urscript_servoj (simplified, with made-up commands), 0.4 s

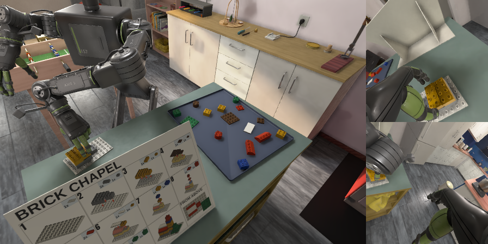R joints 110 47 -86 137 -105 92 -91, 380 -131 226, 0 0 -100, 100 0 0, 96, tips 15 -12 123, 21 106 124, 4 106 125, -13 107 122, -28 104 102. L joints 94 19 -107 97 67 -104 143, 494 121 65, 4 2 -100, -44 -90 -3, 67, tips 15 -5 125, 24 -88 125, 6 -88 125, -10 -43 56, -22 -42 51. Torso joints 415. Base. Camera 859 588 626, -71 -16 -69, -22 98 1
right: servoj([1.9121, 0.8215, -1.5059, 2.3863, -1.8285, 1.6126, -1.5892])
right: rq_move(0)
right: set_thumb([0.015, -0.012, 0.123])
right: set_index([0.021, 0.106, 0.124])
right: set_middle([0.004, 0.106, 0.125])
right: set_ring([-0.013, 0.107, 0.122])
right: set_little([-0.028, 0.104, 0.102])
left: servoj([1.6349, 0.3238, -1.8642, 1.6971, 1.1665, -1.8208, 2.4895])
left: rq_move(77)
left: set_thumb([0.015, -0.005, 0.125])
left: set_index([0.024, -0.088, 0.125])
left: set_middle([0.006, -0.088, 0.125])
left: set_ring([-0.010, -0.043, 0.056])
left: set_little([-0.022, -0.042, 0.051])
set_torso([0.415])
set_base([0.000, 0.000, 0.0000])

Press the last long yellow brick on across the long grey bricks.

right: servoj([1.9091, 0.8208, -1.5086, 2.3876, -1.8334, 1.6114, -1.5872])
left: servoj([1.7164, 0.2865, -1.9969, 1.6709, 1.1644, -1.8333, 2.4811])
left: rq_move(72)
left: set_middle([0.006, -0.089, 0.125])
left: set_ring([-0.010, -0.041, 0.062])
left: set_little([-0.021, -0.040, 0.057])
set_torso([0.417])
set_base([0.000, 0.000, -0.0001])
